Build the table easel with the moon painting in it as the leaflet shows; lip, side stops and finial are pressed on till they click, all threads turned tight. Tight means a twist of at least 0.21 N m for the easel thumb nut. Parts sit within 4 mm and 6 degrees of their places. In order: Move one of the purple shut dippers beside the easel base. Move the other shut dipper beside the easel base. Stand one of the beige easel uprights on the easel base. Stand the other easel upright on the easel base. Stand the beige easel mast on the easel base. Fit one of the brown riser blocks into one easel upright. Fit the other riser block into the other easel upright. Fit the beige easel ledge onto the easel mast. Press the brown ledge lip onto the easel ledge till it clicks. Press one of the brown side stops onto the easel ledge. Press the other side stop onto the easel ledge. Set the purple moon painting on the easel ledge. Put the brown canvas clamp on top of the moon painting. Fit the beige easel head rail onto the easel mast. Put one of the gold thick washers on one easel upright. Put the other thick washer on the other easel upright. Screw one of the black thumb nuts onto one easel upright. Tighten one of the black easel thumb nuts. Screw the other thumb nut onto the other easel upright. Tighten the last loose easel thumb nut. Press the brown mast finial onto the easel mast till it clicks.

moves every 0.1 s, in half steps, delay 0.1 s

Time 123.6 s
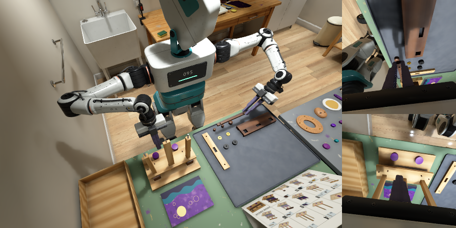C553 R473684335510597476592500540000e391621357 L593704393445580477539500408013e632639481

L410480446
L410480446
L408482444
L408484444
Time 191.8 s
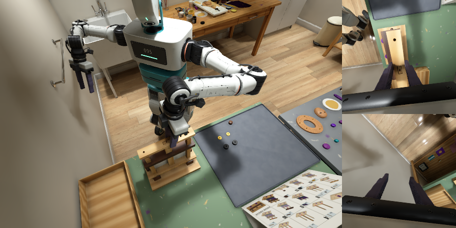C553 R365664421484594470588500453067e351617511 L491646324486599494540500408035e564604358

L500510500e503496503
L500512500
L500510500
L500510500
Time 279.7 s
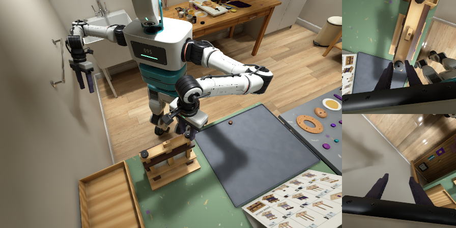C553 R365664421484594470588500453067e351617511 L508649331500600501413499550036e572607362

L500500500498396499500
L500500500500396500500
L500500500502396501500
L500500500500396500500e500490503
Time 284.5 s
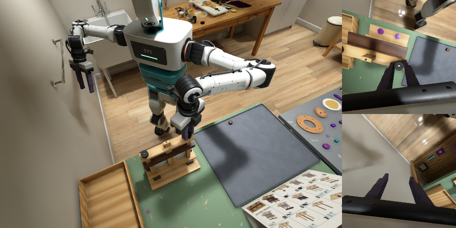C553 R365664421484594470588500453067e351617510 L508649332500600501581500559029e573602364

L500500500499604502500e500500500
L500500500499604502500
L498500499499604502500
L498500499500604500500
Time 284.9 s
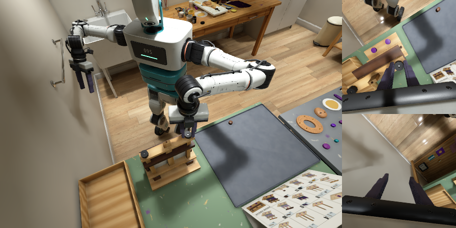C553 R365664421484594470588500453067e351617510 L508649332500600500599500484029e573603363

L498500499499604502500
L498500499500604503500e503498503
L500500500502604501500
L499500502502606501500
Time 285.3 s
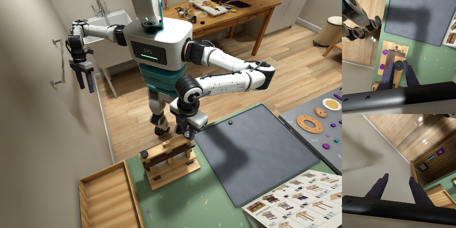C553 R365664421484594470588500453067e351617510 L508649331500600500557500418029e573604363

L499500502502606501500
L499500502502604501500
L499500502502604501500
L499500502502604501500e502500501
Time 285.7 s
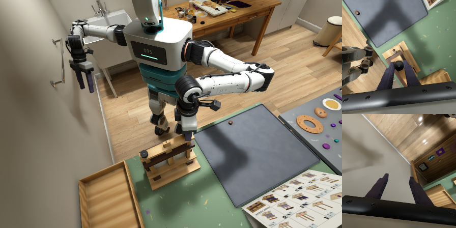C553 R365664421484594470588500453067e351617511 L508650331500600500481500402029e572606363

L499502502502604501500
L500502500502604501500
L500502500502604501500
L500502500500604500500e500500500
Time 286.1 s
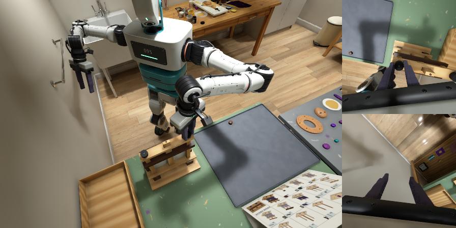C553 R365664421484594470588500453067e351617510 L508650331500600500416500445029e572606362

L500502500500604500500
L500502500500604500500
L500502500500604500500
L500502500500604500500
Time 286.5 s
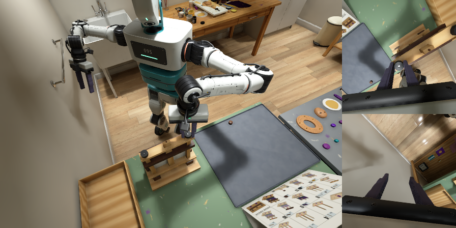C553 R365664421484594470588500453067e351617510 L508650331500600500402500521029e572607362

L500502500500604500500e502498501
L500502500502598501500
L500502500502568501500
L500502500500534500510
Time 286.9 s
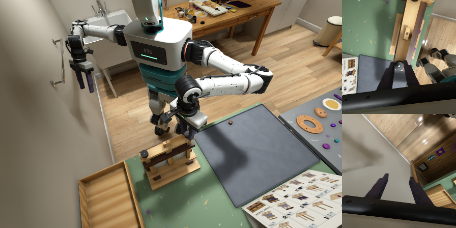C553 R365664421484594470588500453067e351617510 L508650331500600500437500578029e572607362

L500502500499514502508
hold
hold
L500500500502498501500
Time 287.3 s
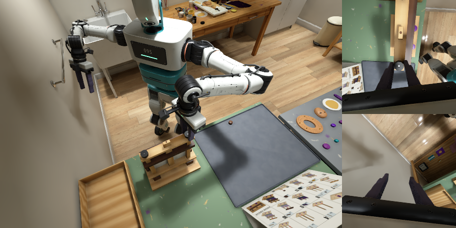C553 R365664421484594470588500453067e351617510 L508650331500600500443500582037e572608362

hold
L500500500500492500500
L500500500500456500500
L500500500500416500500
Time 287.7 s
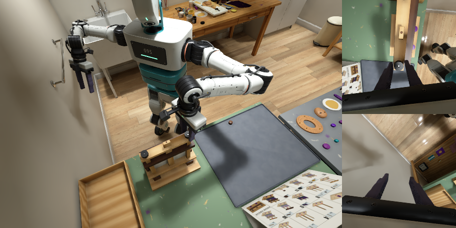C553 R365664421484594470588500453067e351617510 L508650332500600500431499573037e572608362

L501500498500400500500e503494503
L501500498500398500500
L500498500500396500500
L499500502501396498500
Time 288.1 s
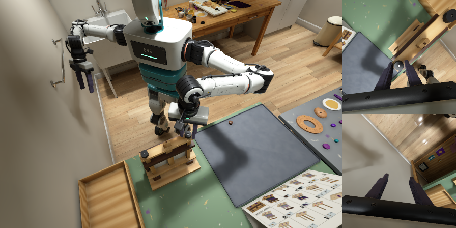C553 R365664421484594470588500453067e351617511 L508650331499600500400499503037e572607362

L500500500501396498500e499492502
L500500500500396500500
L500498500500396500500
L500500500500398500500
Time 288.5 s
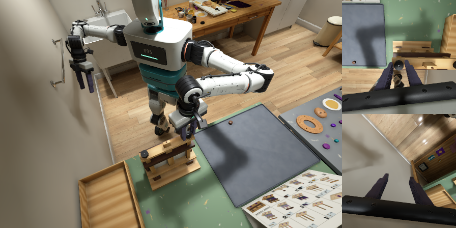C553 R365664421484594470588500453067e351617510 L508650331500600500428500431037e572606363

L500500500500398500500e499490502
L500500500500396500500
L500500500500396500500
L500500500501396498500
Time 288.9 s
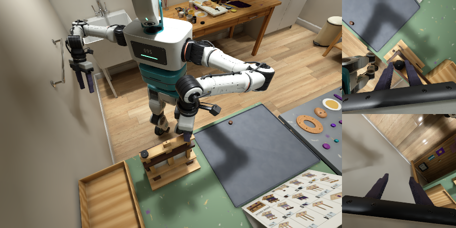C553 R365664421484594470588500453067e351617510 L508650331500600500489500401037e573605363

L500500500501396498500
L500500500500398500500e499490502
L500500500500398500500
L500498500500396500500
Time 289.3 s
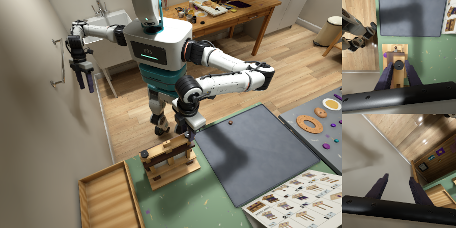C553 R365664421484594470588500453067e351617510 L508650331500600500570500429037e573604363

L500500500500396500500
L500500500500396500500
L500500500500396500500e500490503
L500500500500396500500
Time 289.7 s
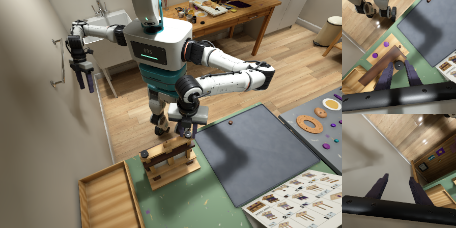C553 R365664421484594470588500453067e351617510 L508650331500600500600500501037e573603364

L500500500500398500500
L500500500500398500500
L500500500500396500500
L500500500500396500500e500490503
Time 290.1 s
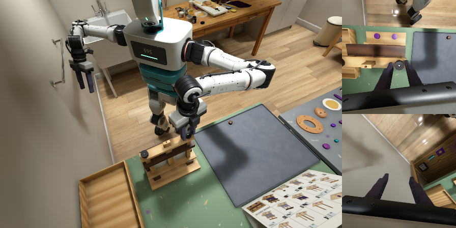C553 R365664421484594470588500453067e351617510 L508649331500600500570500572037e573603364

L500500500500396500500
L500498500500402500500
L500500500500430500500
L500500500499462502500
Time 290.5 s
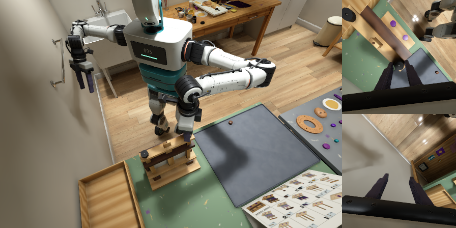C553 R365664421484594470588500453067e351617511 L508649331500600500509500600037e573601364

L500500500499484502500
hold
hold
L500500500500500500485
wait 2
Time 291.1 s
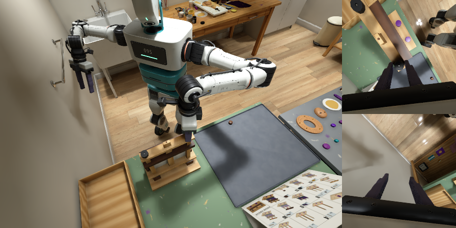C553 R365664421484594470588500453067e351617511 L508649331500600500501500600037e573601364

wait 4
L500500500500500500490
hold
hold
L500500500500544500500
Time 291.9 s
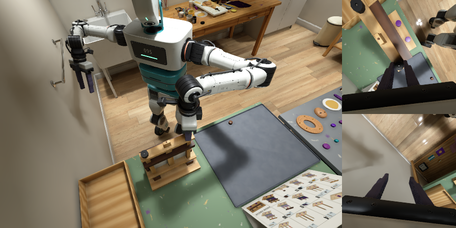C553 R365664421484594470588500453067e351617511 L508649331500600500501500600029e573601364

L500500500500588500500e500500500
L500500500500602500500
L500500500500604500500
L500500500500604500500
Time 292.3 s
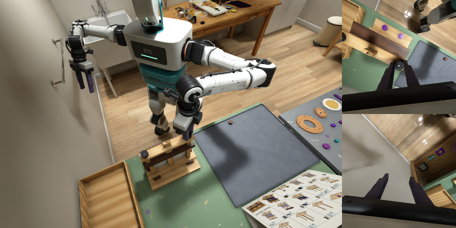C553 R365664421484594470588500453067e351617511 L508649331500600500567500574029e573602364

L500500500500604500500e498500499
L500500500500604500500
L498500499500604500500
L498500499500604500500
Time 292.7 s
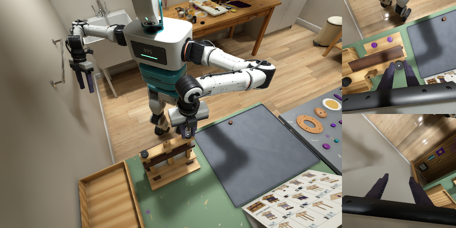C553 R365664421484594470588500453067e351617511 L508649331500600500599500513029e573603364

L500500500499606502500e502502501
L499500502499606502500
L499500502499604502500
L498500499500604500500
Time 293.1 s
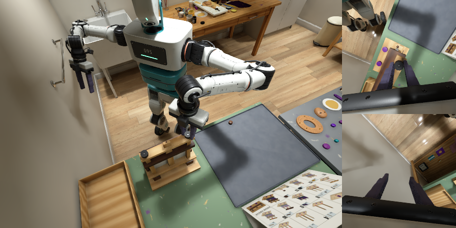C553 R365664421484594470588500453067e351617510 L508649332500600500572500430029e573604363

L498500499502604501500e500500500
L500500500502604501500
L499500502499604502500
L499500502499604502500
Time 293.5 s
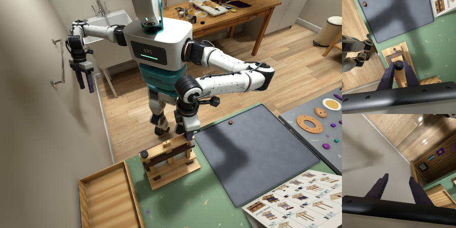C553 R365664421484594470588500453067e351617510 L508650331500600500510500401029e572604363

L500502500502604501500
L498502499502604501500e500500500
L500502500500604500500
L500502500500604500500
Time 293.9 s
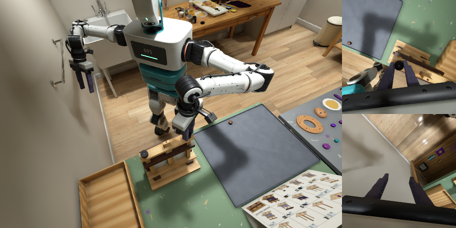C553 R365664421484594470588500453067e351617510 L508650331500600500429500430029e572606363

L500502500500604500500
L500502500500604500500e500500500
L500502500500604500500
L500502500502604501500
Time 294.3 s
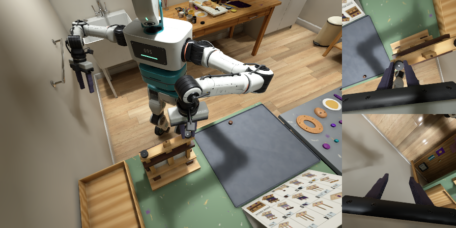C553 R365664421484594470588500453067e351617510 L508650331500600500400500502029e572606362

L500502500502604501500
L500502500500604503500
L500502500500600503500e503498503
L500502500500568500500
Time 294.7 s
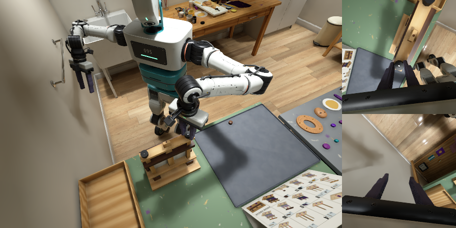C553 R365664421484594470588500453067e351617510 L508650331500600500430500572029e572607362

L500502500500534500510
L500502500502514501508
hold
hold
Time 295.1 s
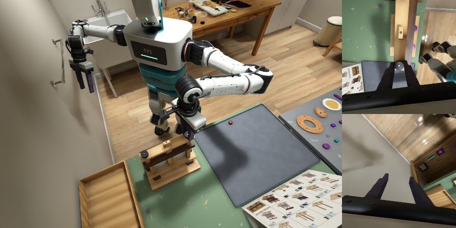C553 R365664421484594470588500453067e351617511 L508650331500600500443500582038e572607362

L500500500500492500500
L500498500500454500500
L500498500500416500500
L500500500500400500500
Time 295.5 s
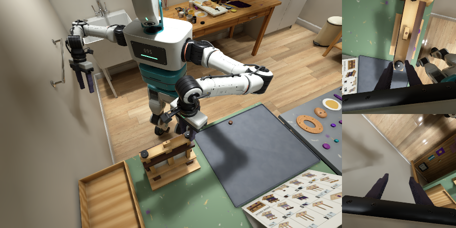C553 R365664421484594470588500453067e351617510 L508650331500600500419500559037e572607362

L500500500500396500500
L500500500500396500500e505494504
L500500500500396500500
L500500500500396500500
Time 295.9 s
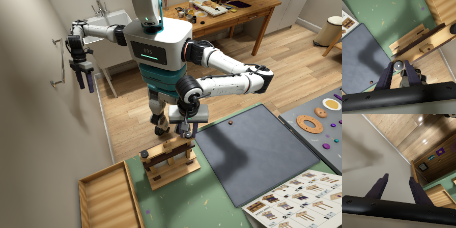C553 R365664421484594470588500453067e351617510 L508650331500600500401500483037e572607363

L500500500500398500500
L500500500501398498500e497490500
L500500500501396498500
L499500502500396500500
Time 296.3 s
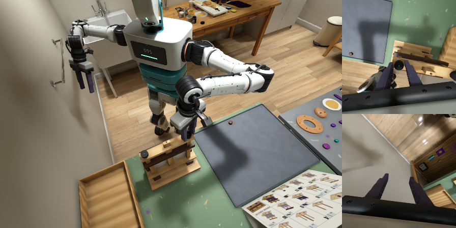C553 R365664421484594470588500453067e351617510 L508650331500600500443500418037e572606363

L500500500500396500500
L500500500500396500500e499490502
L500500500500398500500
L500500500500398500500
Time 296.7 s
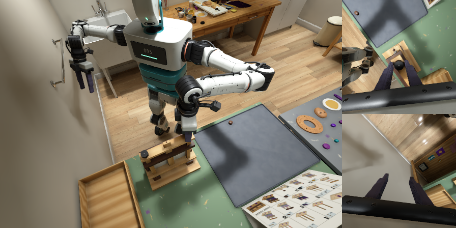C553 R365664421484594470588500453067e351617511 L508650331500600500509500400037e573605363

L500500500500396500500
L500500500500396500500
L500500500500396500500e500490503
L500500500500396500500
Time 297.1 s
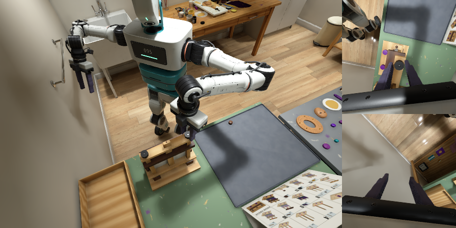C553 R365664421484594470588500453067e351617511 L508650331500600500583500444037e573604364

L500500500502398501500
L500500500502398501500
L500500500501396498500
L500500500501396498500e499490502
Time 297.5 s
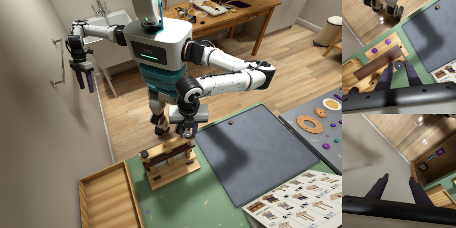C553 R365664421484594470588500453067e351617510 L508650331500600500598500520037e573603363

L500500500500396500500
L500498500499396502500
L500500500500398500500
L500500500500398500500
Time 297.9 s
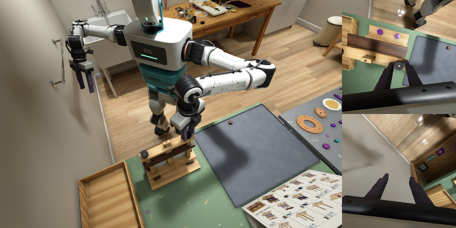C553 R365664421484594470588500453067e351617510 L508650331500600500555500584037e573602364

L500500500500402500500e502490504
L500500500500428500500
L500500500500460500500
L500502500500484500500
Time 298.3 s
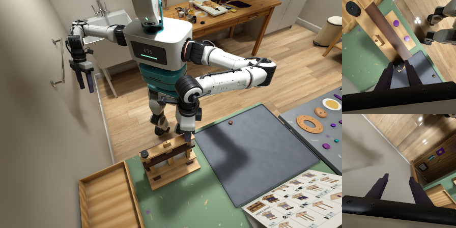C553 R365664421484594470588500453067e351617510 L508650331500600500505500600037e573601364

L500500500500496500500
hold
L500500500500500500485
hold
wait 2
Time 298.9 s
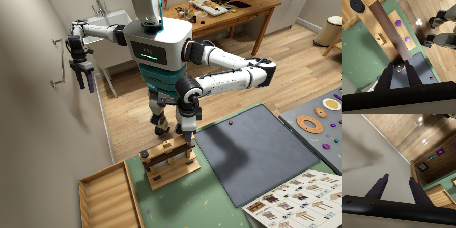C553 R365664421484594470588500453067e351617510 L508650331500600500501500600037e573601364

hold
hold
L500500500500500500492
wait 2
L500500500500544500490
L500500500500586500500
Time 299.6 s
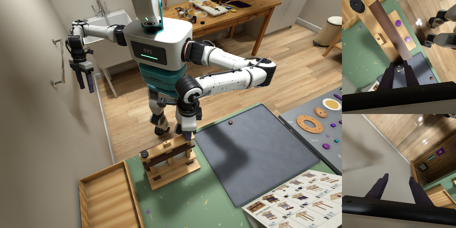C553 R365664421484594470588500453067e351617511 L508650331500600500515500599028e573601364

L500500500500600500500
L500500500500600500500
L500500500500600500500e502500501
L500500500500600500500
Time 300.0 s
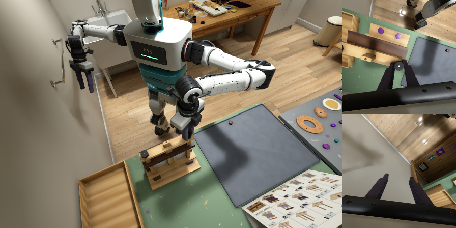C553 R365664421484594470588500453067e351617511 L508650331500600500573500569028e573603364

L500500500500600500500
L498500499500602500500
L498500499500602503500e500500500
L500500500500600503500
